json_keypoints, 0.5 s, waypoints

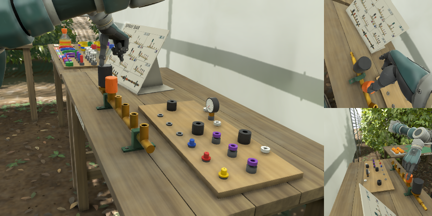R 445 136 175, 0 -1 -100, 84 54 -1, 71, tips 15 -12 123, 15 104 124, 6 43 78, -10 40 66, -22 39 60. Base. Camera 94 -815 369, 48 81 -34, 87 -49 4
{"arm": {"points": [445.1, 137.6, 294.5, 406.4, 111.7, 175.0, 482.8, 160.7, 174.1], "thumb": [14.8, -12.1, 123.0], "index": [15.1, 104.0, 124.3], "middle": [6.4, 43.4, 78.5], "ring": [-9.8, 40.3, 65.9], "little": [-21.5, 39.3, 59.5]}, "base": [0.0, 0.0, 0.000]}

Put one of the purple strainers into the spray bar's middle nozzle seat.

{"arm": {"points": [456.8, 96.5, 294.6, 424.0, 80.3, 175.0, 487.7, 110.2, 174.2], "thumb": [14.8, 3.1, 124.6], "index": [15.1, 91.0, 125.6], "middle": [6.4, 43.8, 73.9], "little": [-20.9, 39.3, 58.9]}}
